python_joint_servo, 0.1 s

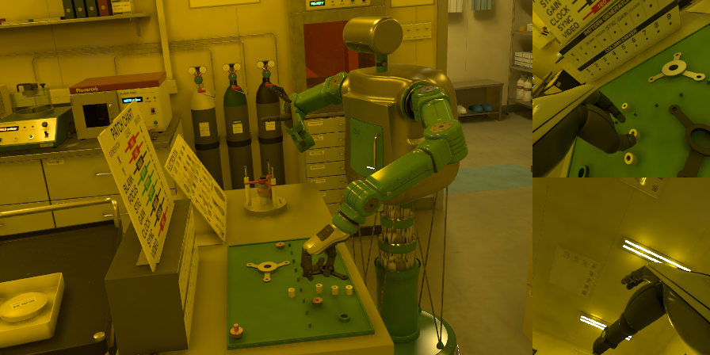R joints 41 70 -81 139 -105 -93 111, 376 -251 347, 93 0 36, -36 0 93, 96, tips 15 -12 123, 21 106 124, 4 106 125. L joints 85 63 -97 63 107 -37 -11, 586 474 58, -1 -13 -99, -100 8 0, 14, tips 15 -26 125, 15 -68 125, 7 -43 74. Torso joints 328. Base. Camera 1129 1519 702, -36 -88 -31, -91 40 -8
right.servo_j([0.722, 1.228, -1.420, 2.431, -1.835, -1.620, 1.942])
right.gripper.move(0.096)
right.move_thumb(0.015, -0.012, 0.123)
right.move_index(0.021, 0.106, 0.124)
right.move_middle(0.004, 0.106, 0.125)
left.servo_j([1.488, 1.092, -1.697, 1.101, 1.876, -0.642, -0.188])
left.gripper.move(0.014)
left.move_thumb(0.015, -0.026, 0.125)
left.move_index(0.015, -0.068, 0.125)
left.move_middle(0.007, -0.043, 0.074)
torso.move(0.328)
base.move(0.000, 0.000, 0.000)

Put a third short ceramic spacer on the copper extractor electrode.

left.servo_j([1.444, 1.071, -1.683, 1.064, 1.900, -0.617, -0.223])
left.move_thumb(0.015, -0.027, 0.125)
left.move_middle(0.007, -0.044, 0.074)
